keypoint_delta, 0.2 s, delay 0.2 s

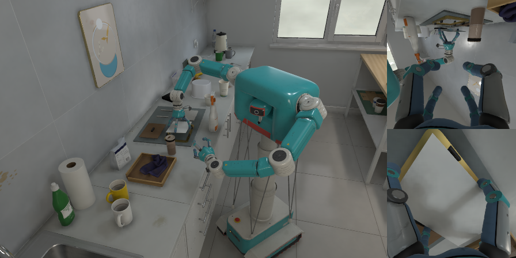R -138 940 1554, 1 99 -11, -21 -11 -97, 126, tips 0 -97 106, 66 0 123, 0 98 106, -73 0 121. L -10 837 1191, -37 0 93, -66 71 -26, 60, tips 0 37 123, 37 0 123, 0 -37 123, -37 0 123. Base. Camera 1852, -3 53 85, 100 5 0

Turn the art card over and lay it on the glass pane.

R503513513501510474499483479t500499499i489500502m500500500r509500503 L500500500497503499503497501t500500500i500500500m500500500r500500500 B500500500
